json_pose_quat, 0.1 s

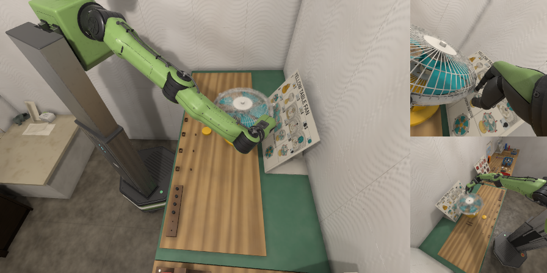R 216 -748 200, 43 -4 -90, 90 -8 43, 14, tips 15 29 124, 14 73 126, 7 43 74, -10 40 66. Base. Camera -347 -897 887, 47 39 -79, 57 -82 -7
{"arm": {"position": [0.216, -0.748, 0.200], "rotation": [0.164, 0.721, 0.657, 0.146], "gripper": 0.014, "thumb": [0.015, 0.029, 0.124], "index": [0.014, 0.073, 0.126], "middle": [0.007, 0.043, 0.074], "ring": [-0.010, 0.040, 0.066]}, "base": [0.000, 0.000, 0.000]}

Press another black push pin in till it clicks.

{"arm": {"position": [0.212, -0.746, 0.193], "rotation": [0.162, 0.723, 0.655, 0.146], "gripper": 0.000, "index": [0.017, 0.052, 0.122]}}
